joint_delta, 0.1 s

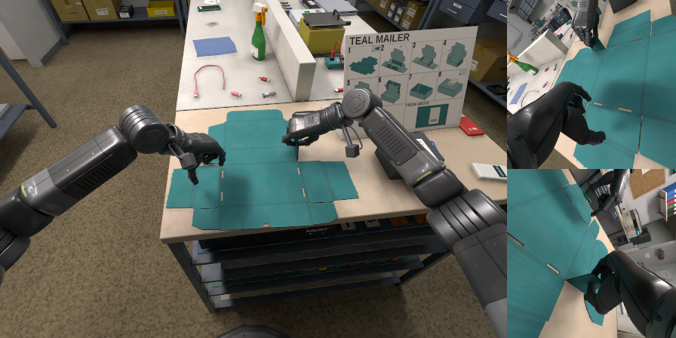R joints 57 27 -46 67 84 -64 -77, 610 -122 40, 38 10 -92, 0 99 10, 0, tips 17 37 105, 19 51 108, 6 45 63, -10 43 56, -22 41 51. L joints 54 40 -55 103 60 -67 7, 498 117 51, 0 0 -100, -72 70 0, 48, tips 15 -4 124, 15 -89 125, 6 -44 75, -10 -41 66, -21 -39 60. Torso joints 333. Base. Head 0 48. Camera 79 0 542, 65 0 -76, 0 -100 0

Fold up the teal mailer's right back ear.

R500495498505495504509500t502508496i502492494m500500500r500500500l501499501 Lt500500500i500500500m500500500r500500500l500500500 B500500500
